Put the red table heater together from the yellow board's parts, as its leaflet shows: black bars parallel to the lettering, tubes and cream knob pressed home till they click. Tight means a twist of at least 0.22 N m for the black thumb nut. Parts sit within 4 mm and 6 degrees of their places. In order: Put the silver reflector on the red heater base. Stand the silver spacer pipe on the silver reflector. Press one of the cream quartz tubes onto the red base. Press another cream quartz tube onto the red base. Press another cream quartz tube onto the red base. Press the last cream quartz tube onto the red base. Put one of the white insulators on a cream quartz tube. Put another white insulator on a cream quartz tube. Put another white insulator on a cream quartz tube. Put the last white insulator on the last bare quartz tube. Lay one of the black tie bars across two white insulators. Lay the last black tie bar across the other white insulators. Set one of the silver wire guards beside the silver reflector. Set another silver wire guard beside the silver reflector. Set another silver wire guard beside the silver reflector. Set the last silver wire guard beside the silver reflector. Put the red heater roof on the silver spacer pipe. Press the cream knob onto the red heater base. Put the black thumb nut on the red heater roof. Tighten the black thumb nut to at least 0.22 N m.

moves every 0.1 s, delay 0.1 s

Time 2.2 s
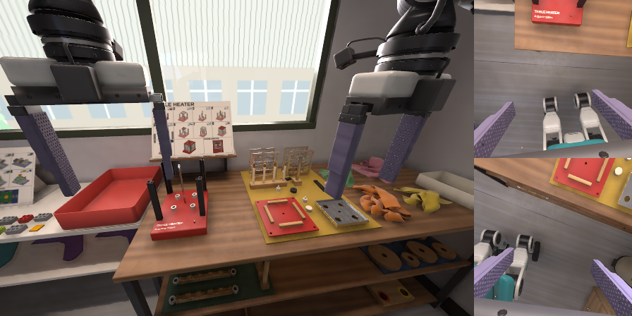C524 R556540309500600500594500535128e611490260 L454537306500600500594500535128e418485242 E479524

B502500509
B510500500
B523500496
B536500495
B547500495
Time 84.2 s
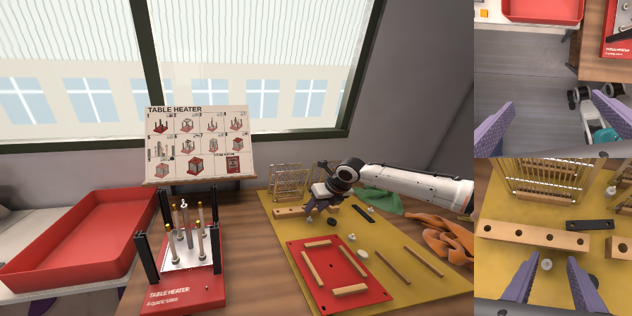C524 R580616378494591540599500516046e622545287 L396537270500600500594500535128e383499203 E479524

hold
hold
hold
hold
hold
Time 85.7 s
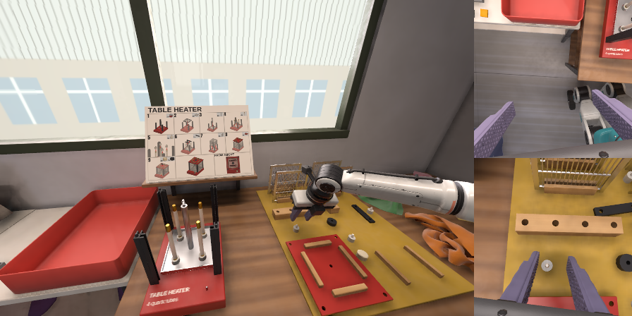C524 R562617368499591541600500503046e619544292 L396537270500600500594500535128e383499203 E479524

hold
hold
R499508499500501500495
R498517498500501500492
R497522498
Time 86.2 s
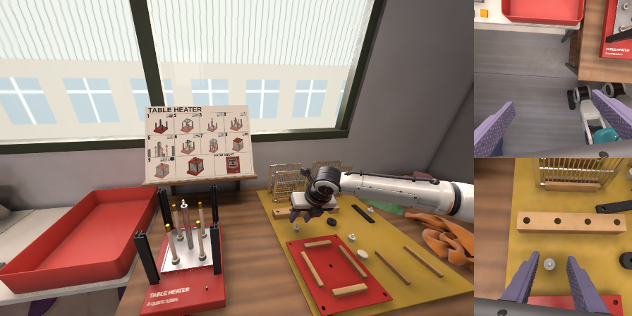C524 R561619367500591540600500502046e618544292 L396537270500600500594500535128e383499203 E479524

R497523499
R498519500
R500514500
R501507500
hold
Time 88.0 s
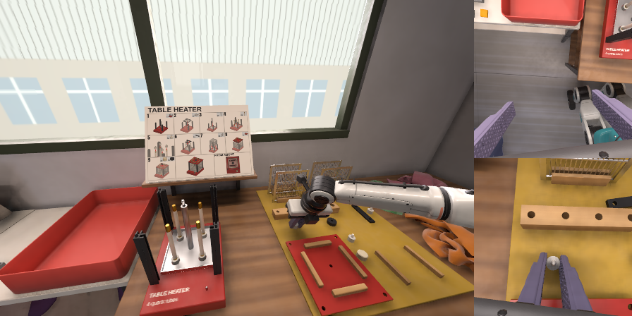C524 R557622366499591541600500503021e617545294 L396537270500600500594500535128e383499203 E479524

R456472494500492500500e481488518
R456473493500492500500
R456473493500493500500
R456472493499493500500
R456472493499492500500
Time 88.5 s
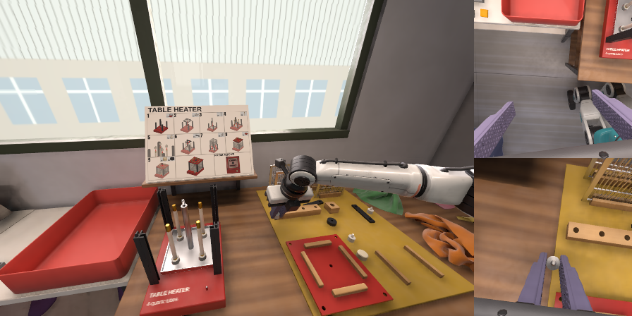C524 R535606363493591540599500517021e607539303 L396537270500600500594500535128e383499203 E479524

R456472493500492501500
R456473493500493501500e472485514
R456472494500493500500e470483513
R456472493500492500500e467484512
R456473493500492500500e467485510
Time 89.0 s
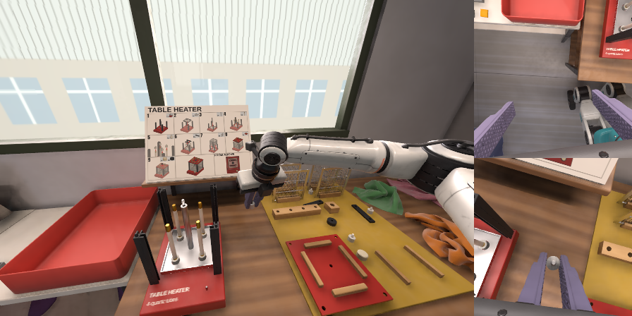C524 R511591359488592538595500531021e591531312 L396537270500600500594500535128e383499203 E479524

R456472493501492501500
R456473493501492501500
R455474493500492501500
R454477492500492500500
R452481492501492500500e460487500
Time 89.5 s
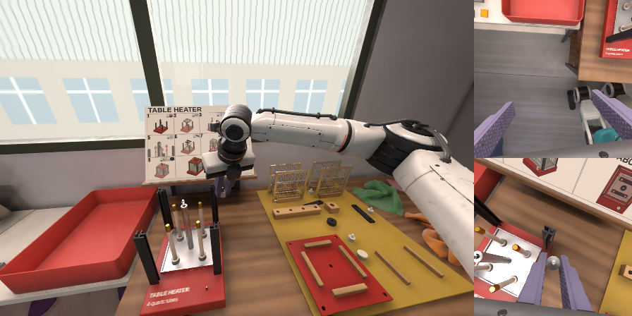C524 R486576355482591536589500545021e572524316 L396537270500600500594500535128e383499203 E479524

R451487492501492501500
R450494492500492501500
R451503492500492500500
R457511493501492500500
R467516495501494501500
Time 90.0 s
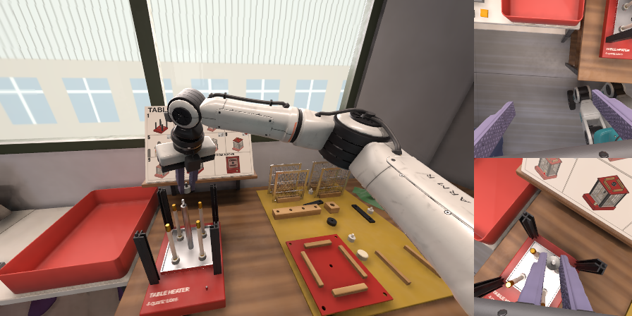C524 R460571350477592533582500558021e548521316 L396537270500600500594500535128e383499203 E479524

R483518498
R495517500500499501500e499504501
R500510500e501501501
hold
hold
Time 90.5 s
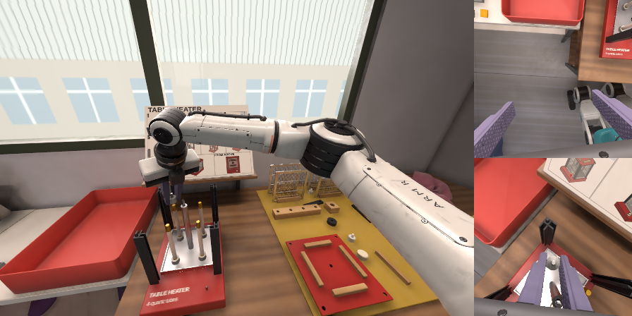C524 R451579349474591532578500562021e542524316 L396537270500600500594500535128e383499203 E479524

hold
R500503500
R500506500500500499500
R500507500
R500507499
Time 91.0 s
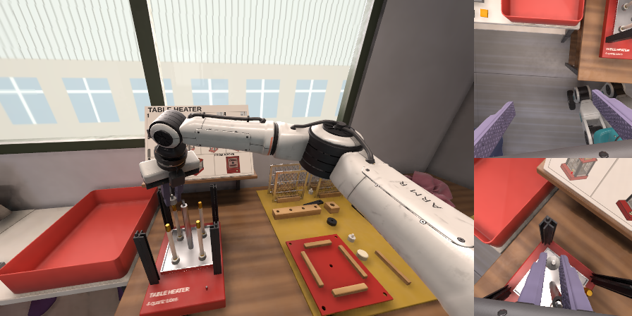C524 R451580349475592532578500562021e542525316 L396537270500600500594500535128e383499203 E479524

R500507499501500500500
R501508500
R501508500
R500507500
hold
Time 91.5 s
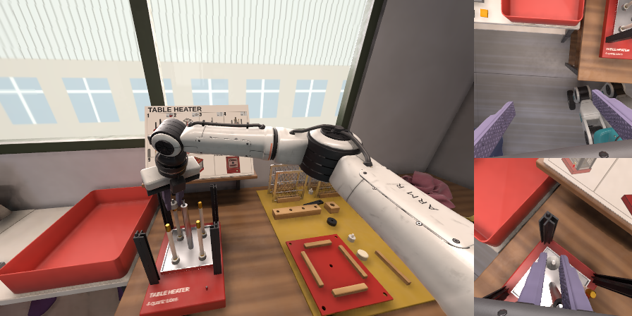C524 R451585349475591533578499562021e542527316 L396537270500600500594500535128e383499203 E479524

hold
hold
R500500500500500499512
hold
R500500500500500500500
hold
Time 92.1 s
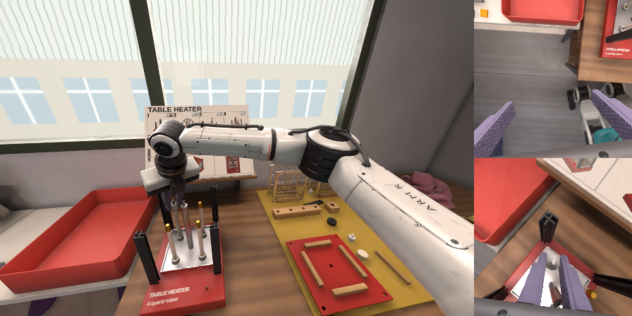C524 R451585349476591533578499562021e541527316 L396537270500600500594500535128e383499203 E479524

hold
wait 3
R500498500
R501494500
R503479501500501500500
R508467503500502500500
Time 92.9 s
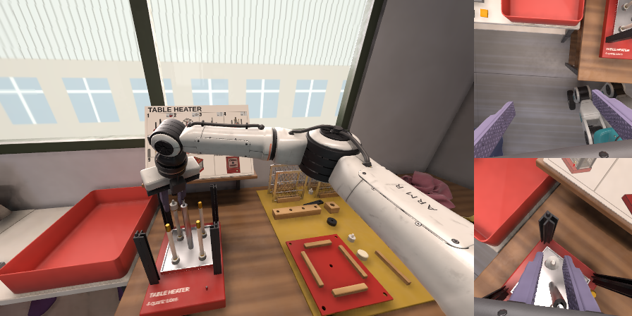C524 R451584349476591532578499562033e542527316 L396537270500600500594500535128e383499203 E479524

R524471508500506500500
R540482513500510500500e531489502
R549490516500511500500e537491502
R551494516500512500500e538495501
R551498514500513500500e538499500
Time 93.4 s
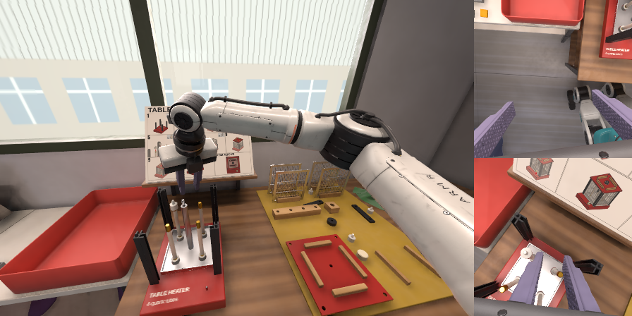C524 R466572354480591536586499552033e553521316 L396537270500600500594500535128e383499203 E479524

R551501513500513500500e538501499
R552506512499512499500e537502497
R552510511499512499500
R551513509500512500500
R550516508500512500500
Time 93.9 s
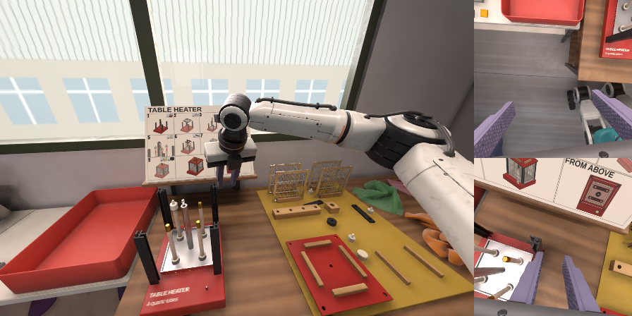C524 R495573361488591539595499530033e575522315 L396537270500600500594500535128e383499203 E479524

R550518507500512500500
R550519506499512499500
R550519504499512499500e533509487
R550519503500512499500e531509486
R550519502500512500500e531511484
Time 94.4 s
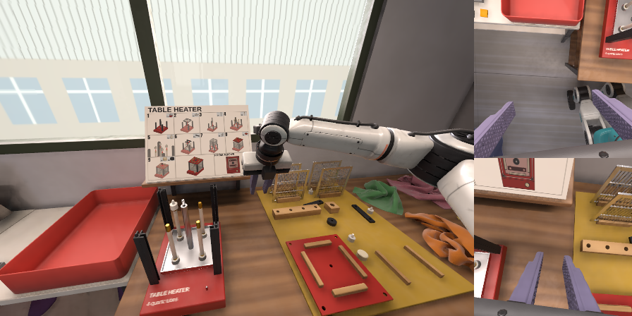C524 R522583364497591541600499508033e594528310 L396537270500600500594500535128e383499203 E479524

R551520501500512500500e529512483
R551520500500512500500
R550519499500512500500
R550519497500512500500
R550519496499512499500
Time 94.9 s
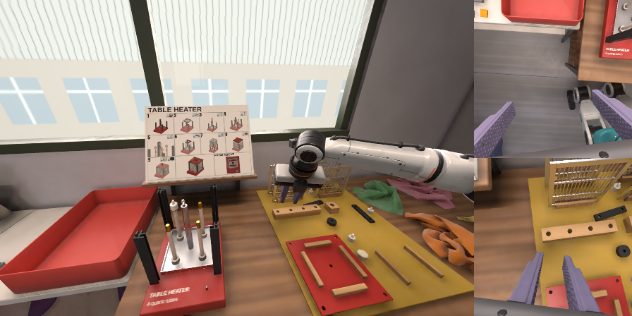C524 R550594365506591541599500485033e611535299 L396537270500600500594500535128e383499203 E479524

R550519495499512499500
R550519494500512500503
R550519493500512500500
R549519492500512500507
R549519491500512500500
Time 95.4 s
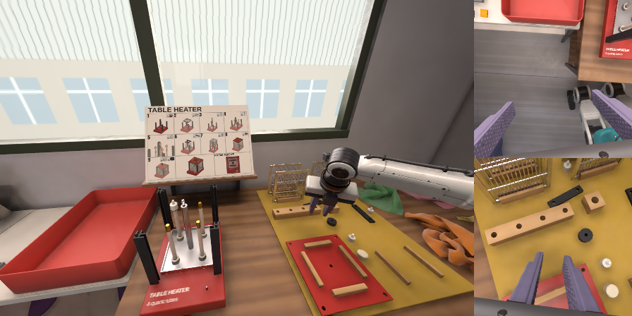C524 R577604362515591538593500464033e623542286 L396537270500600500594500535128e383499203 E479524

R549518490500512499505
R547517490500511499500
R543516490500510500500
R532512492500507500500
R520508495500505500500
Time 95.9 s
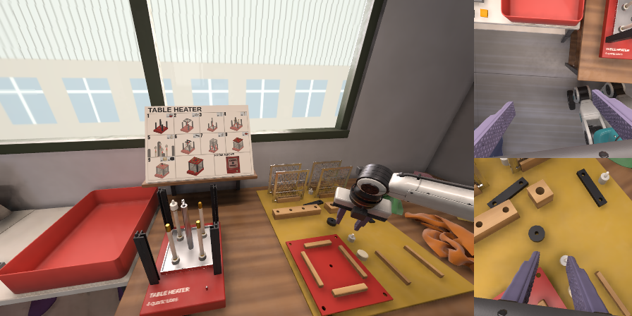C524 R603614356522591534583500445044e631546272 L396537270500600500594500535128e383499203 E479524

R509504498
hold
hold
R500508500500500499497
R500516500500500499493
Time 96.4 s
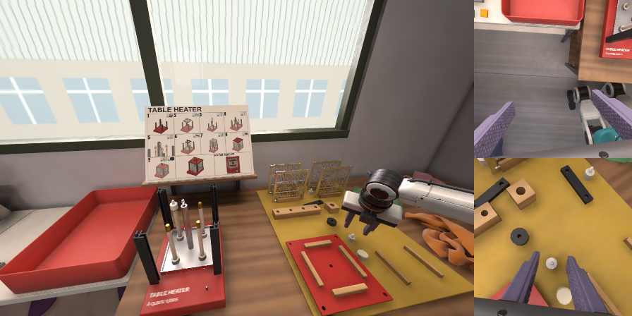C524 R608616355524591533581500441044e632546269 L396537270500600500594500535128e383499203 E479524

R501522499
R501523499
R500520500
R499514500
R500507500
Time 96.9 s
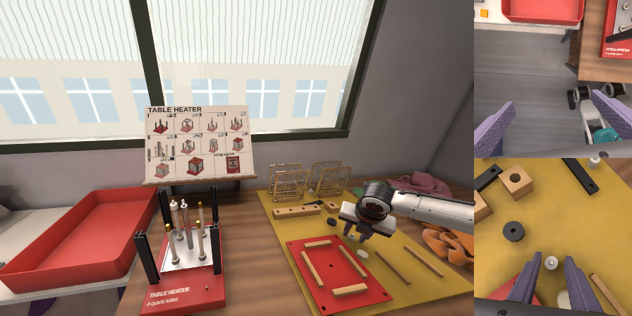C524 R609627355525591533581499441037e631546271 L396537270500600500594500535128e383499203 E479524

hold
R500500500
R500500500500500501462
hold
R500500500500500500500
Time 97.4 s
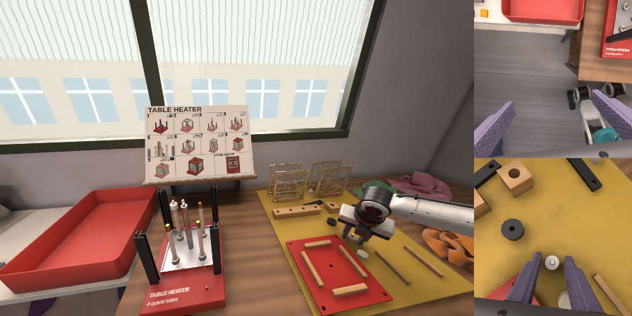C524 R609629355524591533581500441037e631546271 L396537270500600500594500535128e383499203 E479524

hold
hold
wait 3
R493485500500498500500
R484471500500496500500
R469470500500492500500
